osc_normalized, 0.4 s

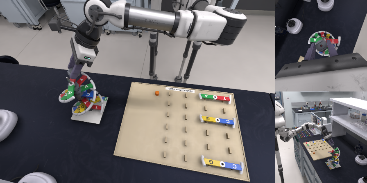R 725 -377 297, 34 -55 -76, -85 -53 1, 38. Base. Camera 1009 -79 668, -52 -14 -84, -17 98 -6

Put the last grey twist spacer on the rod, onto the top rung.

[0.053, -0.152, -0.018, 0.000, 0.000, 0.000, 0.49, 0.000, 0.000, 0.000]
